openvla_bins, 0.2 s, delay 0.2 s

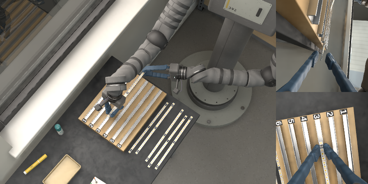R -123 92 1977, -13 51 85, -81 -55 20, 8. L 39 -101 2072, -97 -7 22, -16 -46 -87, 21. Camera 1926, 1 -36 -93

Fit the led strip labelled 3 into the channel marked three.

120 139 124 119 122 130 0 142 123 128 128 128 128 43
